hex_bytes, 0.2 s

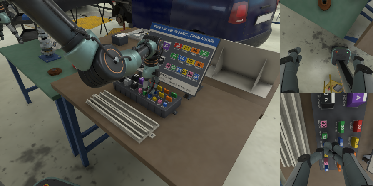R 55 496 695, 1 100 1, 68 -2 74, 0, tips 0 -1 143, 12 3 145, -12 4 145. L -730 357 993, 0 100 0, 96 0 -29, 126, tips 0 75 145, 12 -74 147, -12 -74 147. Base. Camera 1442, 1 59 81, 100 -1 0

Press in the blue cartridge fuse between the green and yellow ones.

8057FB830800800800FF28008607C98007B67CF8007BD7D87FF7FC801800800800000800800800800800800800800800800800800
